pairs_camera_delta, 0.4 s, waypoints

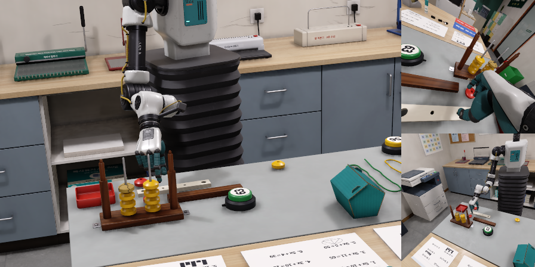R -113 119 1938, 22 95 20, -14 24 -96, 35, tips 15 12 125, 15 81 126, 6 44 74, -10 40 66, -21 39 59. Base. Camera 1590, -6 -95 -32

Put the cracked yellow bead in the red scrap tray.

position x=-36 y=-11 z=-47 rotation rx=-4.1 ry=+26.6 rz=-0.6 grip=-3 thumb thumb_x=+0 thumb_y=+2 thumb_z=+0 index index_x=+0 index_y=-1 index_z=+0 middle middle_x=+0 middle_y=+0 middle_z=+1 ring ring_x=+0 ring_y=+0 ring_z=+0 little little_x=+0 little_y=+0 little_z=+0 | base forward=+0 left=+0 turn_left=+0.0
